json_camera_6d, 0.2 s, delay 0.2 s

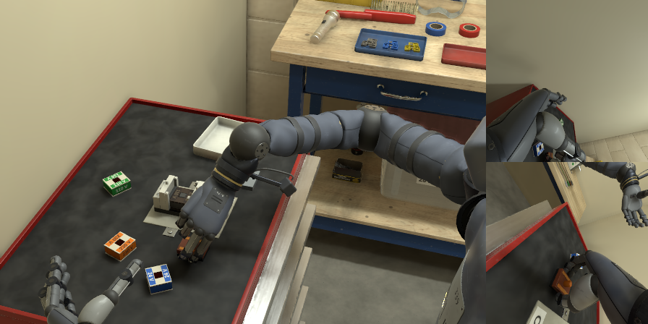R -92 155 1261, -44 62 65, -29 59 -75, 37, tips 15 19 125, 24 71 126, 7 71 126, -10 42 56, -22 42 51. L -196 140 901, 18 -72 67, 95 -3 -30, 96, tips 15 12 123, 21 -106 124, 4 -106 125, -13 -107 122, -28 -104 102. Camera 918, 0 -79 -61
{"right": {"position": [-0.092, 0.155, 1.261], "rotation": [0.849, 0.523, 0.079, -0.293, 0.589, -0.753], "gripper": 0.037, "thumb": [0.015, 0.019, 0.125], "index": [0.024, 0.071, 0.126], "middle": [0.007, 0.071, 0.126], "ring": [-0.010, 0.042, 0.056], "little": [-0.022, 0.042, 0.051]}, "left": {"position": [-0.196, 0.140, 0.901], "rotation": [-0.241, -0.691, -0.681, 0.953, -0.035, -0.302], "gripper": 0.096, "thumb": [0.015, 0.012, 0.123], "index": [0.021, -0.106, 0.124], "middle": [0.004, -0.106, 0.125], "ring": [-0.013, -0.107, 0.122], "little": [-0.028, -0.104, 0.102]}}

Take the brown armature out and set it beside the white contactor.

{"right": {"position": [-0.092, 0.156, 1.262], "rotation": [0.849, 0.523, 0.080, -0.292, 0.590, -0.753], "gripper": 0.051, "thumb": [0.015, 0.013, 0.125], "index": [0.024, 0.079, 0.126], "middle": [0.007, 0.080, 0.126], "ring": [-0.010, 0.042, 0.059], "little": [-0.022, 0.040, 0.055]}, "left": {"position": [-0.196, 0.139, 0.900], "rotation": [-0.241, -0.691, -0.682, 0.953, -0.034, -0.301], "gripper": 0.096, "thumb": [0.015, 0.012, 0.123], "index": [0.021, -0.106, 0.124], "middle": [0.004, -0.106, 0.125], "ring": [-0.013, -0.107, 0.122], "little": [-0.028, -0.104, 0.102]}}
